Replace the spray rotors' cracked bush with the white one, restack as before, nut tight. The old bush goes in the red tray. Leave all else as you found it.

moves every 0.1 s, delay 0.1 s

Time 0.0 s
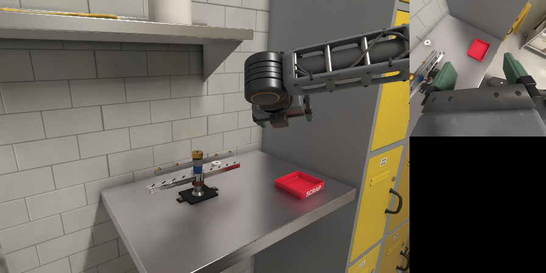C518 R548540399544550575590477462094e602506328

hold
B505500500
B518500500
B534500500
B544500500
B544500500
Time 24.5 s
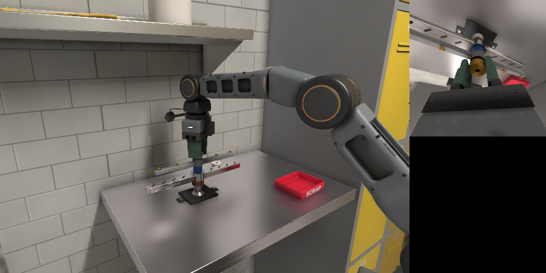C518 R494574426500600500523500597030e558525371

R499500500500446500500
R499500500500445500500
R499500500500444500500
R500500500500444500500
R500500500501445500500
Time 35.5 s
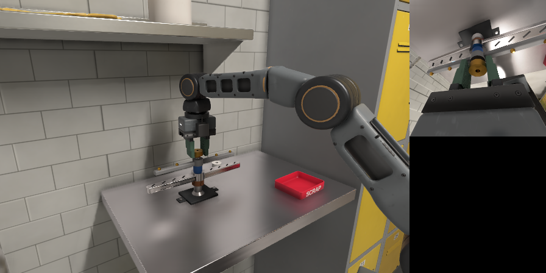C518 R494574427501600500588500548032e557525371

R500496500500492500500
hold
R500501500
hold
hold
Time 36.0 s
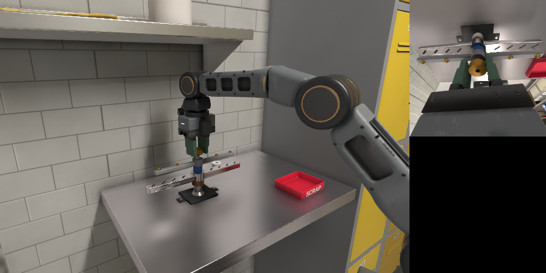C518 R494572426500600500577500564032e557525371

R500494500
R500487500
R500482500
R502481499
R508482494500504500500
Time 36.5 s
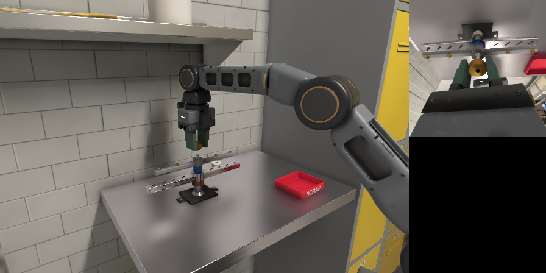C518 R494567426500600500577500564032e557526372

R514485490500508500500
R519494488500513500500
R522503489500517500500
R522510491500518500500
R521514494500518500500
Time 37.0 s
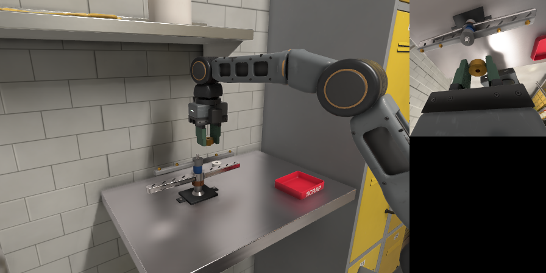C518 R504564421500600500591500542032e567516364

R520517496500519500500
R520518497500519500500
R518520499500518500500
R516521501499518500500
R516522502499519500500
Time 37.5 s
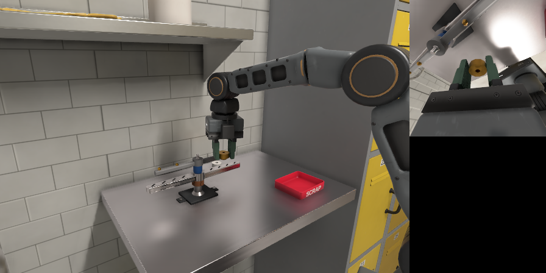C518 R514574419500600500599500512032e572513361

R515522502500519500500
R514523502500519500500
R513523503500518500500
R512524504500518500500
R511524504500519499500
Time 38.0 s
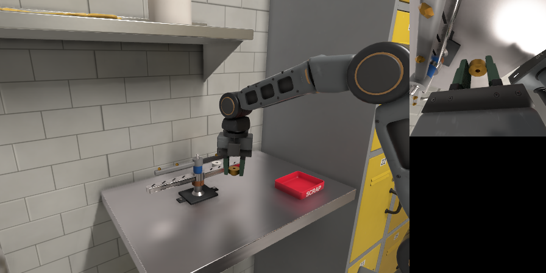C518 R521587420500600500597500476032e575512361

R509525504500518499500
R507526504500516500500
R506527503500512500500
R504526502500507500500
R501520500500503500500
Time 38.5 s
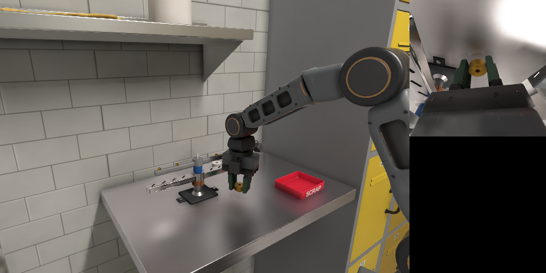C518 R526602422500600500586500449032e573514365

R500512500
R500505500
hold
hold
R500502500500500500518
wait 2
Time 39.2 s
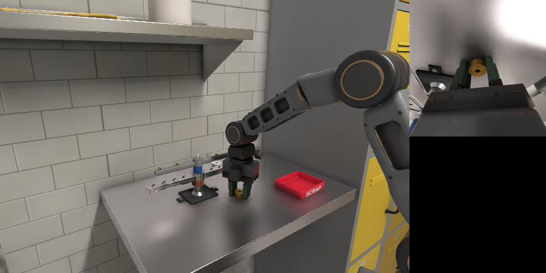C518 R526605422500600500585500448032e573515366

hold
hold
hold
R500495500
R500487500
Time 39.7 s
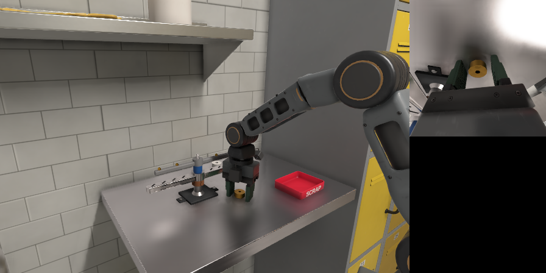C518 R526606422500600500585500448050e573515366

R499478500501507499500
R498471499503520498500
R497470499504533496500
R497473499505542495500
R496478499504546493500
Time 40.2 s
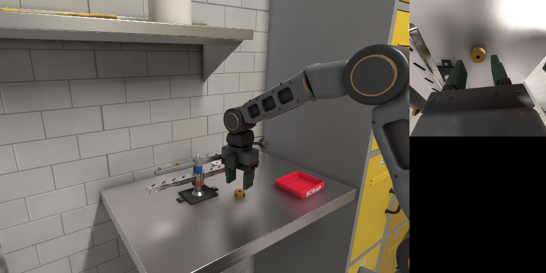C518 R525592422505600503562500421050e574512362

R495479498503547492500
R494480498501548492500
R493480497500548492500
R492480497498548492500
R491480498497548493500
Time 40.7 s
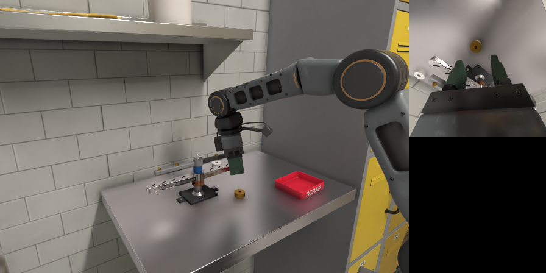C518 R522581421521598495477500403050e568516366

R490481499496547493500
R489482499495547494500
R486483500494548495500
R484483501492547496500
R482486503492547498500
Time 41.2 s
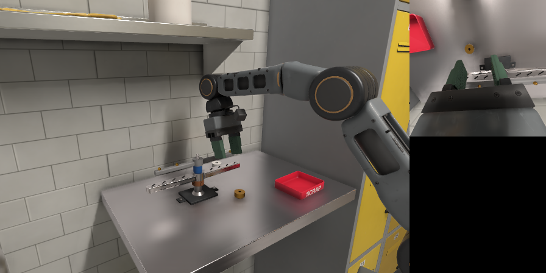C518 R515570420515593468410500457050e563524375

R480489506492548499500
R479492508491548501500
R477497510492547502500
R476502510493547503500
R476508509493547505500
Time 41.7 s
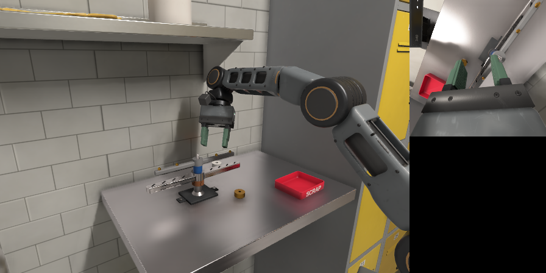C518 R503566424479587456410500543050e565526379

R478515506494541505500
R479522501497529504500
R482523496499516502500
R488518495
R494511496
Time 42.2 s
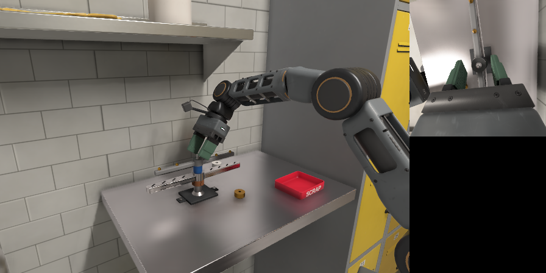C518 R493574426453582468445501583050e567522376

hold
hold
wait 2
R500500500500500500460
R500500500500500501460
R500500500500500500460
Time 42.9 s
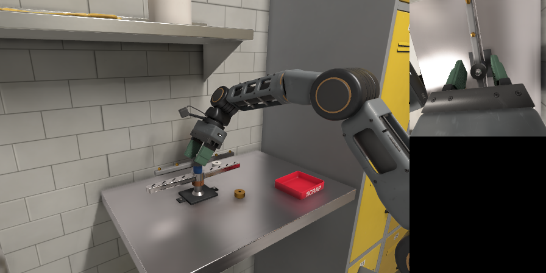C518 R491577425452582468446500584050e567522375

R500500500500500500460
R500500500500500500461
R500500500
R500498500
R500489500
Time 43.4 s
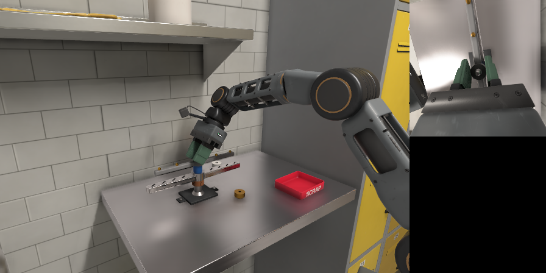C518 R491577425452582469446500584030e567522375

R500479500
R501473499
R500472498
R499481492500501500500
R498493485500503500500
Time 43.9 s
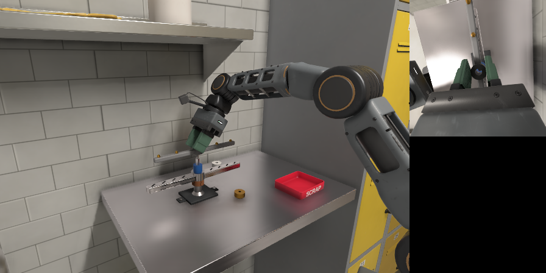C518 R491566424452582469446500584030e568521374

R497506475500508500500
R496517467500512500500
R496524462500515500500
R496528462500517500500
R496530462500517500500
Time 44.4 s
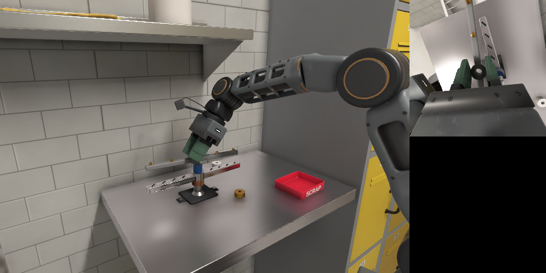C518 R489573408447582479464500593030e574511359

R496531462500517500500
R496532464500517500500
R497532465500517500500
R497532468499515500500
R497530472499512500500
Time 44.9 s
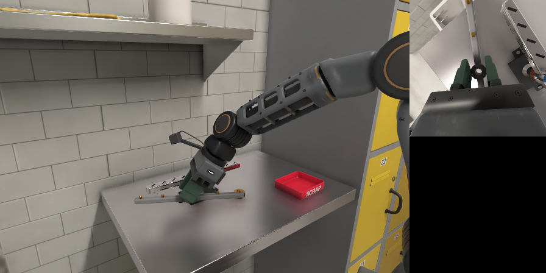C518 R488589390443582496493500600030e578508350

R498527481500508500500
R500522490
R500516496
R500510499500500500500
R500504500
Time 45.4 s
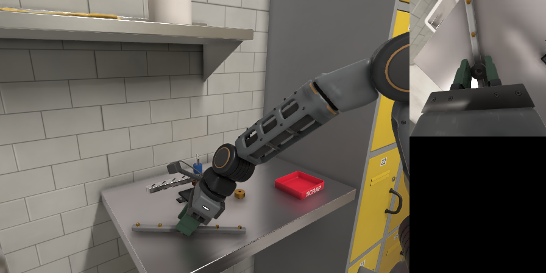C518 R487602381443582503505500600030e574509349

hold
hold
R500501500500500500517
hold
hold
hold
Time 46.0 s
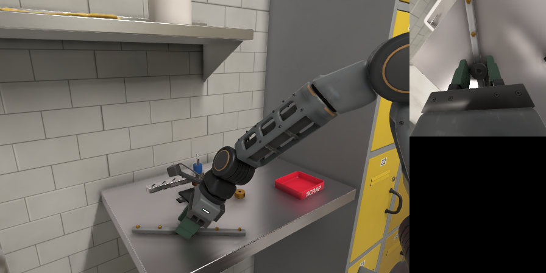C518 R487603381443582503505500600044e574509349

R500500501
hold
R500495500
R500487500
R504479501500501500500
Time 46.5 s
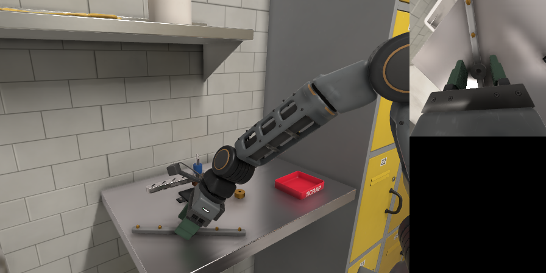C518 R487601381443582503505500600047e575509348

R511473504500502500500
R521469510500505500500
R529467516500508500500
R533466520500510500500
R533466524500510500500
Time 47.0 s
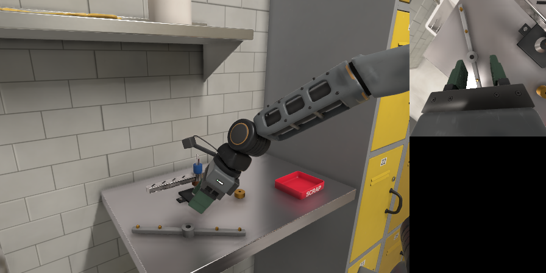C518 R497586386443582508514500599047e586506343

R530468529500511499500
R526468533500511499500
R518470538500510500500
R509475543500510500500
R496485546500509499500
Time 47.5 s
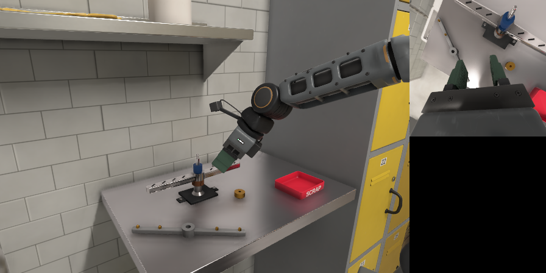C518 R510568405446582520535500594047e595505339

R483496545
R473509539
R468522532
R469529523
R473531514
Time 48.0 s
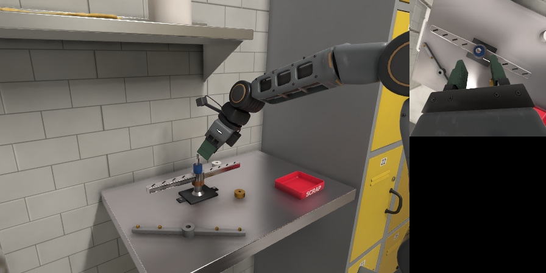C518 R497574425448583522539500592047e579509356

R480526508
R487519505
R493511503
R497504500500500501500
R499501499
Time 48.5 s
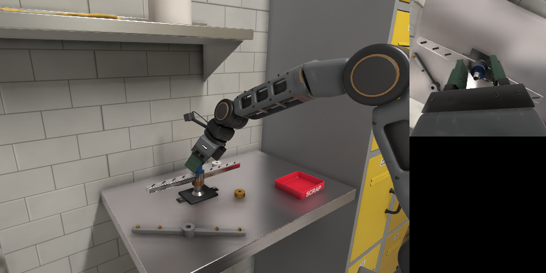C518 R491583428447582522539500592047e573513361

hold
hold
R500500500500500500460
R500500500500500500460
R500500500500500500460
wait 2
R500500500500500500463
hold
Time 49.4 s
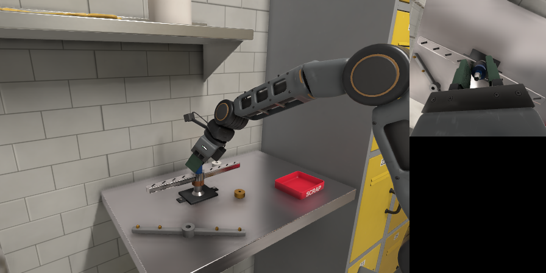C518 R491583428447582522539500592026e573513361

hold
R500496500
R500488500
R500477500
R500469500
